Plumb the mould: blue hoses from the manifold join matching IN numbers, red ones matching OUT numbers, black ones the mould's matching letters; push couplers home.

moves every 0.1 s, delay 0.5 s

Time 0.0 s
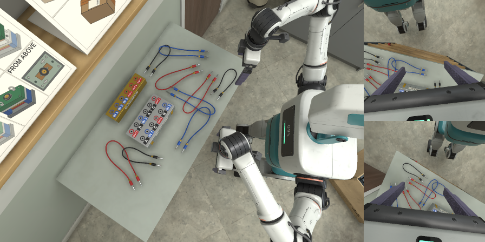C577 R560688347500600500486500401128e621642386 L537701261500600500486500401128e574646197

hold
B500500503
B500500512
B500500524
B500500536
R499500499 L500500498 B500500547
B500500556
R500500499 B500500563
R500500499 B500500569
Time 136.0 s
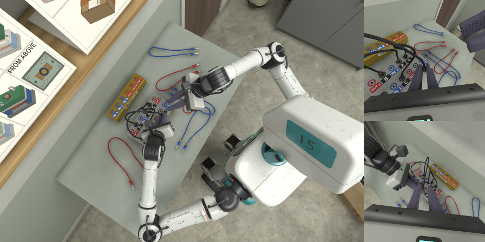C577 R486694307436576490484500599022e586672353 L478728307506570571592468524013e472705188

R536501532500504501500 L495500509497489505500
R539500533500504501500 L495500509497489506500
R539500534500505501500 L495500510497489506500
R539501534500505501500 L494500510498488506500
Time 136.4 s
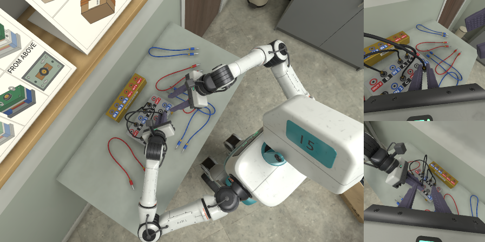C577 R490694311436576491486500599050e589672355 L477728308501571570591470529013e471705189

R539501534500505500500 L494500509498488506500
R539500534500505500500 L495499509497488506500
R539500534500504501500 L495499509497488506500
R539501535500504501500 L495500508497489506500
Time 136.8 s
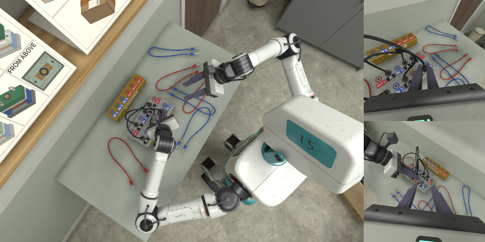C577 R506694325433574496493499600050e604676366 L475728312484573566587479544013e469705197

R539501534500505501500 L496501508498489506500
R539500534500505501500e546509497 L496504506498490505500
R539500534500505501500 L498511504498493504500
R537501532500504500500 L499516503499496502500
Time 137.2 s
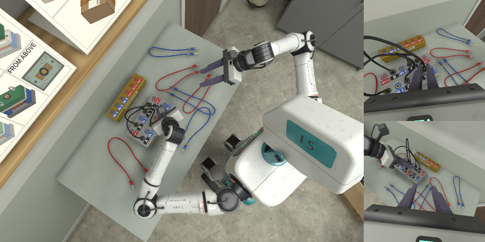C577 R523695341432573501500499600050e624680372 L472728316466574559579489560013e467704210

R533501529500504500500 L499519502
R525500522500503500500 L499516500
R516500514500502500500 L500511499
R508500508500502500500 L500506500
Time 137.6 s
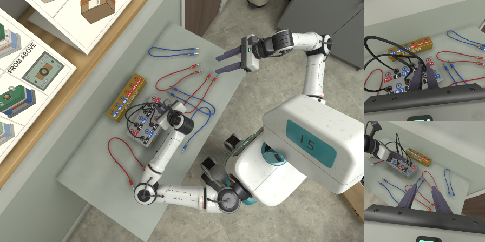C577 R540695356430571505507500600050e645686373 L471729319452572550570497572013e467703223

R503500503
R501500501
hold
R500500500
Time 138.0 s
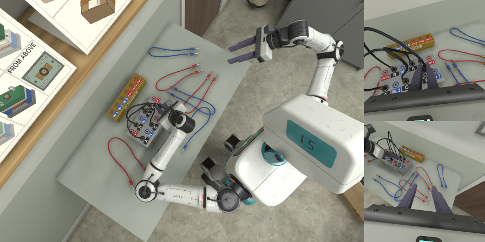C577 R553695367430571509512500599050e660691370 L470737320450572548568498573013e467706224

L500503499500500501500
L500508498
L500511498
L499512500
L498512501e501501500
L499511500
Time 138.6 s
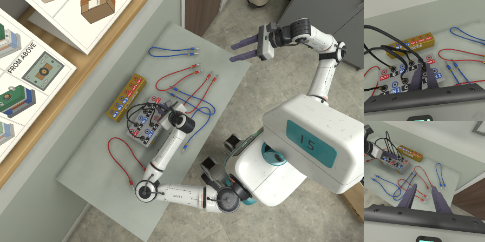C577 R554695369430571510514500599050e662691369 L470738320450572548568498573013e467707224

L500507500
L500504500
hold
hold
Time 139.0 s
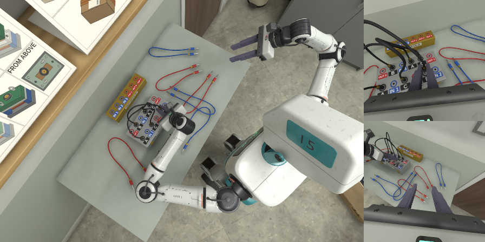C577 R554695369430571510514500599050e662691369 L470742319450572548568498573013e467709223

L500508500499500500500
L501515499498500499500
L501523498497500497500
L501528497495500496500
